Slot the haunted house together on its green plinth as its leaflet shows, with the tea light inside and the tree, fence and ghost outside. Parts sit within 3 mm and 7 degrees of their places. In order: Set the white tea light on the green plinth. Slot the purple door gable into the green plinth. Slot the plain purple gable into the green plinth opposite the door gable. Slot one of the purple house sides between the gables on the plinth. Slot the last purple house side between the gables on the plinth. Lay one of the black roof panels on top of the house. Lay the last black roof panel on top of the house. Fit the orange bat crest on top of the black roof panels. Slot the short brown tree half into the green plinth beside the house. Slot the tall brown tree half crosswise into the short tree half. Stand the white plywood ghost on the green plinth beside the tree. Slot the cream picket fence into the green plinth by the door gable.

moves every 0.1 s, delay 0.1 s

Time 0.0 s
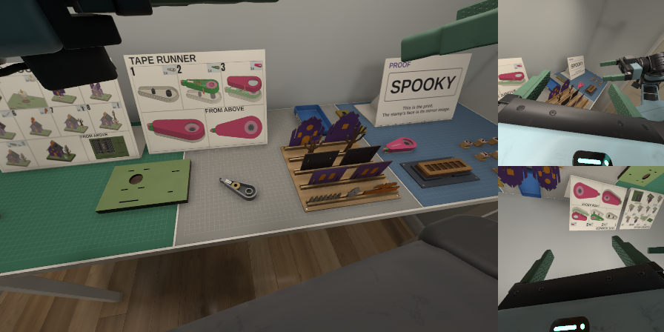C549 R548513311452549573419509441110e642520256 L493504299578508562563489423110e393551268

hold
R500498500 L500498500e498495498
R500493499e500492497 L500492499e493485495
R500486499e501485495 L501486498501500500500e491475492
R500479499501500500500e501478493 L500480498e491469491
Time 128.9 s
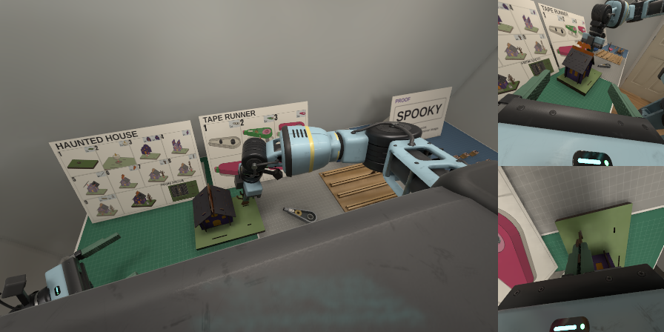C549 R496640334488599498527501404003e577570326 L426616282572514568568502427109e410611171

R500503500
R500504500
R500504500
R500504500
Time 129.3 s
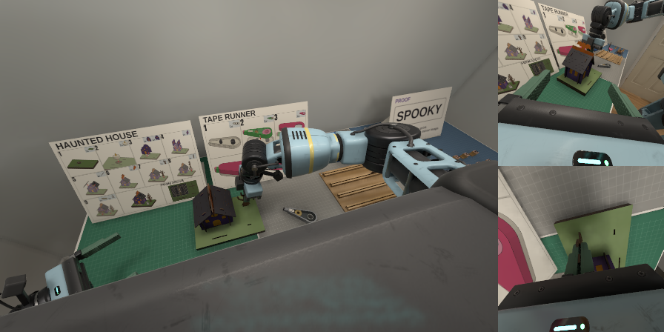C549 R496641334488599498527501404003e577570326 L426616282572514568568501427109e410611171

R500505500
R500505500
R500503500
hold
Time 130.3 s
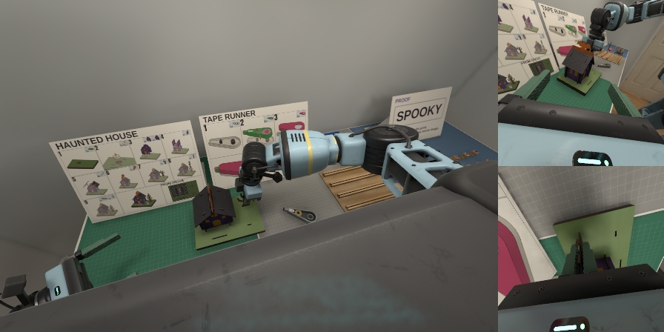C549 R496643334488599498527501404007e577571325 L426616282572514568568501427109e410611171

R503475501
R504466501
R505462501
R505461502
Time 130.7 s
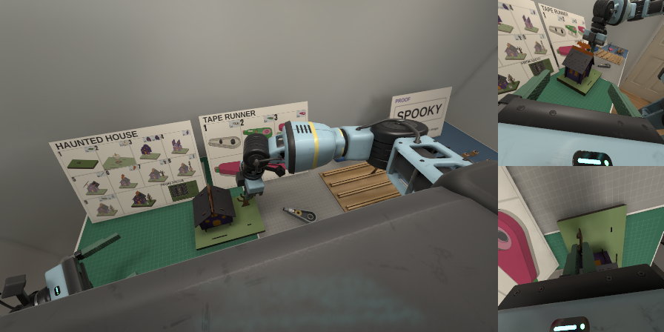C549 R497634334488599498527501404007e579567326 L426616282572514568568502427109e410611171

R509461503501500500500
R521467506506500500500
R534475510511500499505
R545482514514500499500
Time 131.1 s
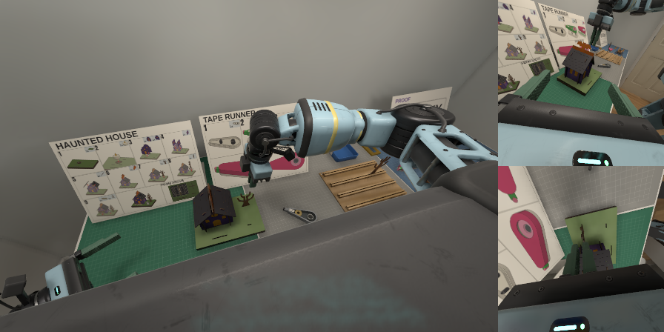C550 R504616336488599505527508404007e590557325 L426616282572514568568501427109e410611171

R551487516516500499509e547485479
R553491516516500498500
R554492516514500497505
R554493516512501497500
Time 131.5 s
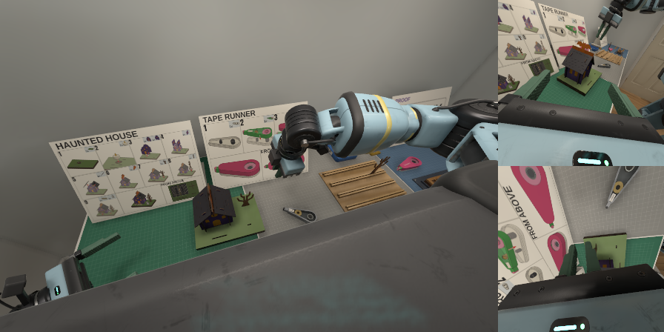C549 R527611343490596528527529408021e611552314 L426616282572514568568502427109e410611171

R554493516510501496504
R555494515507501495500
R554495514505501494500
R554496515504501494500
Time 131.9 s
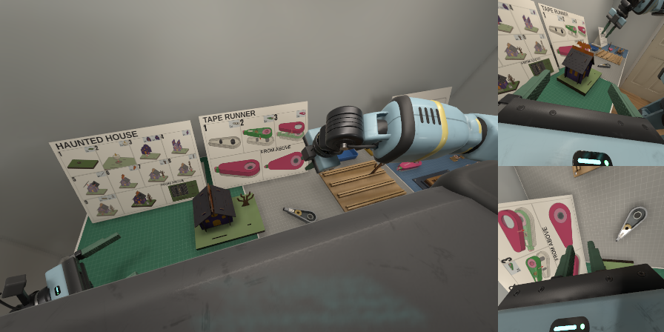C549 R551608350496591540528540413025e626549299 L426616282572514568568502427109e410611171

R555496515502502493500
R555496514500502492500
R555497513498502492503
R556498513495503491500
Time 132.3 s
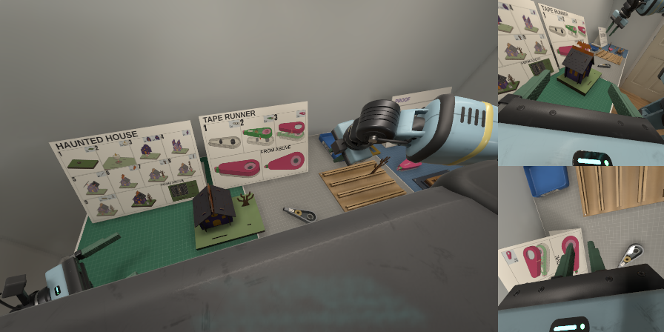C549 R575606356507590542530538413026e634547287 L426616282572514568568502427109e410611171

R557499514494503490500
R555500514492503489500
R556501513490504488500
R555504513489504488500
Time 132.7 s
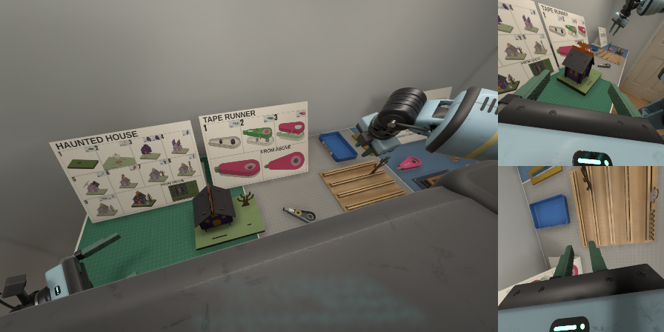C549 R600606362523592532531524408028e635547285 L426616282572514568568502427109e410611171

R553509513489504488500e494500512
R545518512492503490500e493501513
R536524510495502493500
R524525506497501496500
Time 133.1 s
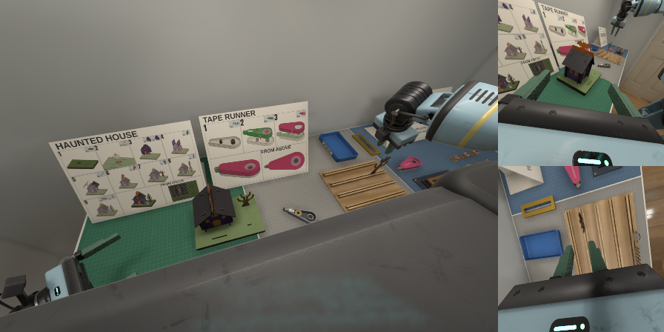C550 R620610367537591518529507404028e633547289 L426616281572514568568501427109e410611171

R513521505
R505514503
R502507501
hold
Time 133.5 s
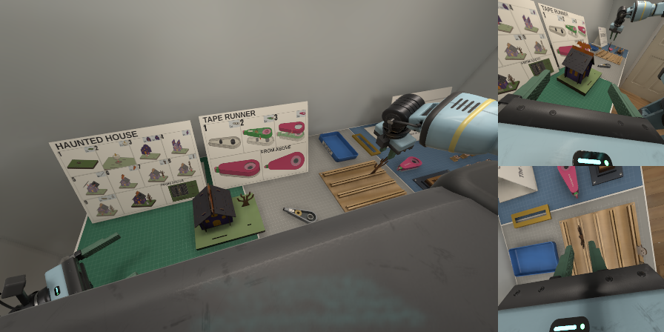C550 R627619369540590515528503404028e631549291 L426616281572514568568502427109e410611171

hold
R500500500
hold
R501501500
R504507502
R508514503
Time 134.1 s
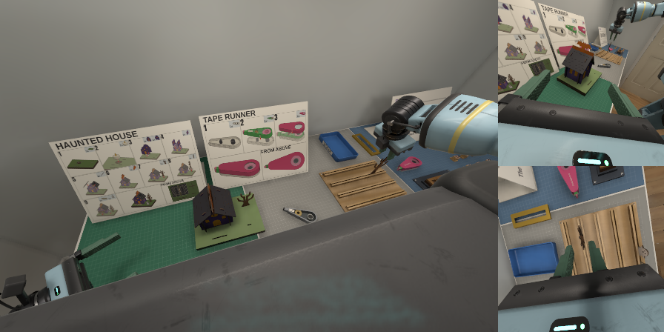C549 R628621370540590515528504404028e631550292 L426616282572514568568502427109e410611171

R510519504
R511521504
R509520503
R507516502
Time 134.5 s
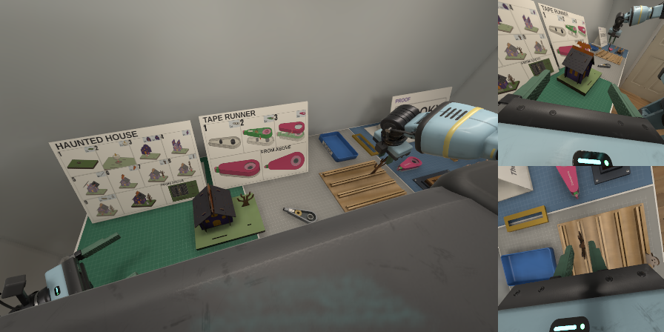C549 R632629371540590515528503404028e630552294 L426616281572514568568501427109e410611171

R503508502
R501502501
hold
R500500499500500500472
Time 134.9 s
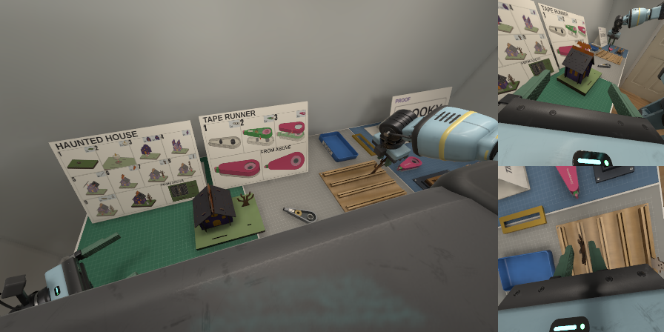C549 R633632372540590515528503404028e629553294 L426616282572514568568502427109e410611171

hold
R500500500
hold
hold
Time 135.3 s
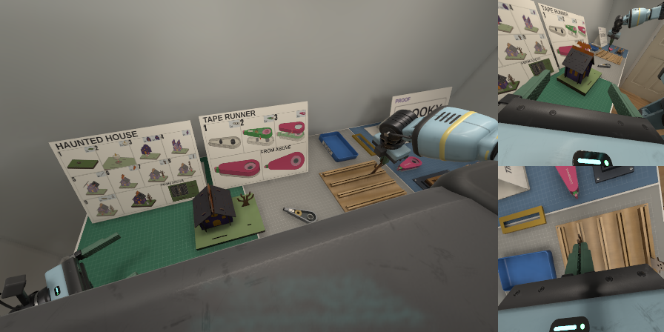C549 R633632372540590515528503404003e629553294 L426616282572514568568502427109e410611171

hold
R500490500
R498479500500499500500
R489472498501496502500
R479471496503492503500
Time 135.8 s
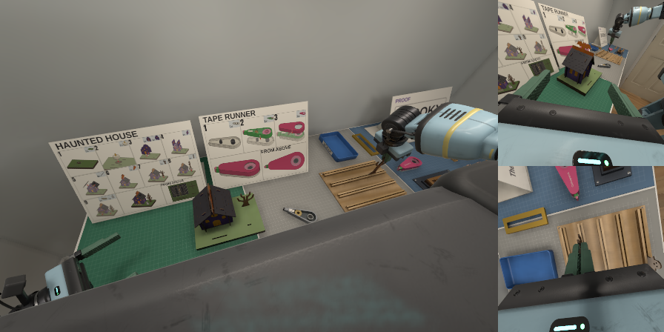C550 R632626371540590516529504405003e631550292 L426616281572514568568502427109e410611171

R466475492503488504500
R456480491503485506500
R451483490504483506500
R449486489504482505500
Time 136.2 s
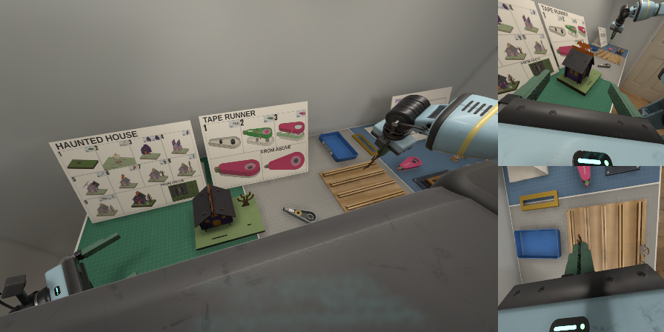C549 R616615368529592527547511412003e635548285 L426616282572514568568502427109e410611171

R447488488504481504500
R446489488503481503500
R445489488502481502500
R445490488502482501500
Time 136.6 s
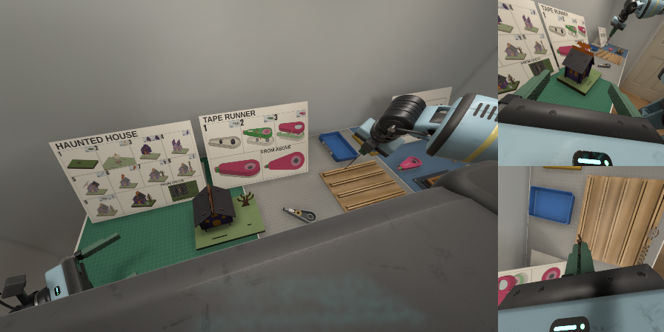C549 R593609363515591539569518430003e635547285 L426616282572514568568502427109e410611171

R445490488501482501500e492498515
R446490487501482500500e489497519
R445489487501482499500
R445492486500483499500
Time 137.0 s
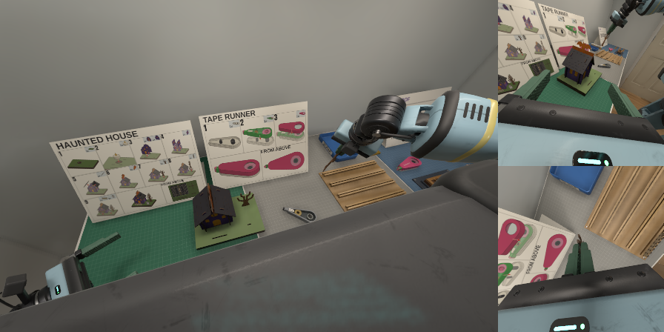C549 R569605357504590544585520452003e630547293 L426616282572514568568502427109e410611171

R446491487500483499500
R446491486500483498500
R446491485500483497500e471497533
R446492484500483496500e466495534
